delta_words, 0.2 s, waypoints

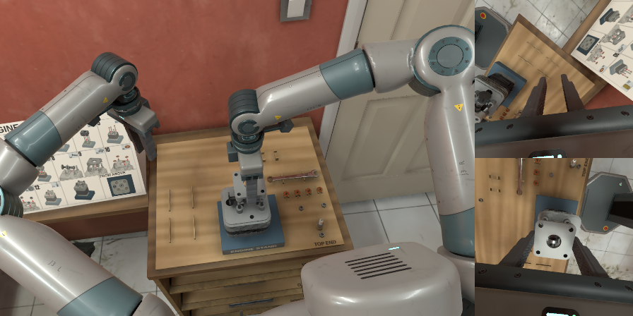R -3 765 473, 0 100 0, 12 0 -99, 78. L -267 733 561, 0 100 0, -81 0 59, 32. Base. Camera 1017, -3 81 59, 100 4 0

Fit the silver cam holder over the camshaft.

R left 1 down 4 near 2 close 10 L right 0 B500500500
